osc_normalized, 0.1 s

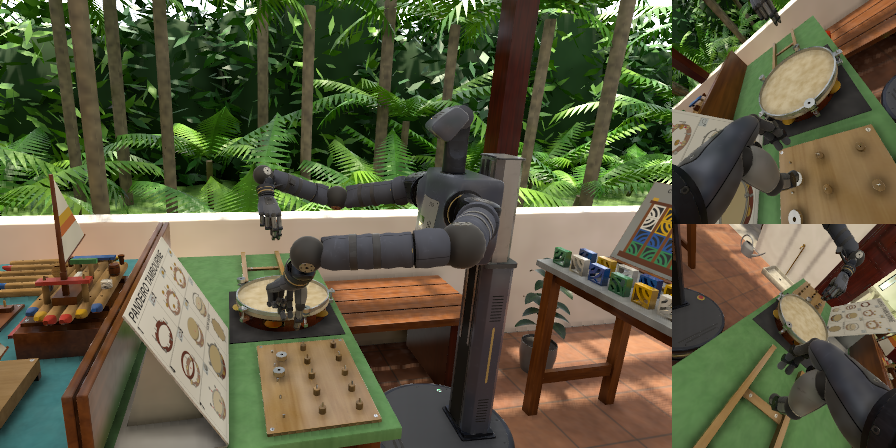R 597 -226 128, 0 0 -100, -20 98 0, 38, tips 15 20 124, 24 73 125, 6 73 125, -10 40 66, -22 39 59. L 576 354 93, -1 0 -100, -36 93 0, 40, tips 15 -19 124, 24 -75 126, 6 -74 126, -10 -40 66, -21 -39 60. Base. Camera 652 1300 581, -17 -95 -26, -99 17 4

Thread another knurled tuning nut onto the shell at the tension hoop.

[0.001, 0.002, 0.001, 0.000, 0.000, 0.000, 0.20, 0.000, 0.000, 0.000, 0.000, 0.000, 0.000, 0.000, 0.000, 0.000, 0.000, 0.000, 0.000, 0.000, 0.000, 0.000, 0.022, 0.059, -0.004, 0.000, 0.001, 0.201, 0.17, 0.000, 0.000, 0.000, 0.000, 0.000, 0.000, 0.000, 0.000, 0.000, 0.000, 0.000, 0.000, 0.000, 0.000, 0.000, 0.000, 0.000, 0.000]
